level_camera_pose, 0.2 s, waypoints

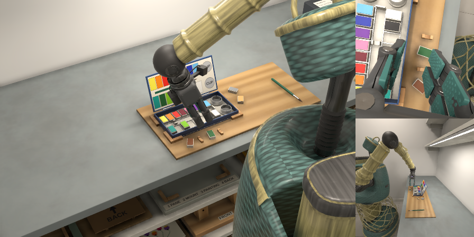R 59 981 1191, 37 92 16, 38 1 -92, 39. Camera 1827, 0 64 77, 100 1 0
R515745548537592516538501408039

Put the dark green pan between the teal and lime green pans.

R522747546541590515533501406038
